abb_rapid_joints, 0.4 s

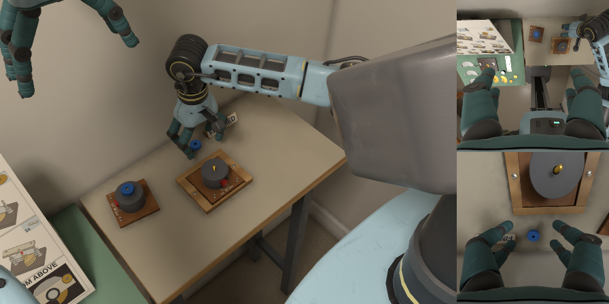R joints 66 16 -64 60 -119 93 127, 580 -121 45, 0 0 -100, -1 100 0, 59, tips 18 -38 131, 19 38 131, -19 37 131, -19 -37 131. L joints 132 14 -100 58 -55 111 -43, 485 86 446, 0 0 -100, 0 -100 0, 112, tips 19 66 131, 19 -66 131, -19 -66 131, -19 66 131. Torso joints 727. Base. Camera 46 187 765, 51 -36 -78, -62 -78 -4
T_ROB_R: MoveAbsJ [65.6,16.0,-64.3,59.7,-119.5,93.2,127.0], vmax, fine, tool0;
T_ROB_R: g_MoveTo 59.3;
T_ROB_R: Set_thumb [18.4,-37.7,130.6];
T_ROB_R: Set_index [18.6,37.8,130.7];
T_ROB_R: Set_middle [-18.6,37.3,131.0];
T_ROB_R: Set_ring [-18.6,-37.3,131.0];
T_ROB_L: MoveAbsJ [131.9,13.9,-100.3,58.4,-54.8,111.1,-42.6], vmax, fine, tool0;
T_ROB_L: g_MoveTo 111.7;
T_ROB_L: Set_thumb [18.6,66.1,131.0];
T_ROB_L: Set_index [18.6,-66.1,131.1];
T_ROB_L: Set_middle [-18.6,-66.1,131.0];
T_ROB_L: Set_ring [-18.6,66.1,131.0];
Set_torso [726.9];
Set_base [0.0,0.0,0.0];

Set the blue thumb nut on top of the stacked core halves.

T_ROB_R: MoveAbsJ [65.5,15.7,-64.4,59.4,-119.7,92.8,126.9], vmax, fine, tool0;
T_ROB_R: g_MoveTo 40.4;
T_ROB_R: Set_thumb [18.4,-26.7,130.6];
T_ROB_R: Set_index [18.6,26.8,130.7];
T_ROB_R: Set_middle [-18.6,26.3,131.0];
T_ROB_R: Set_ring [-18.6,-26.3,131.0];
T_ROB_L: MoveAbsJ [131.9,13.9,-100.3,58.3,-54.8,111.1,-42.6], vmax, fine, tool0;
Set_base [0.1,0.0,0.0];
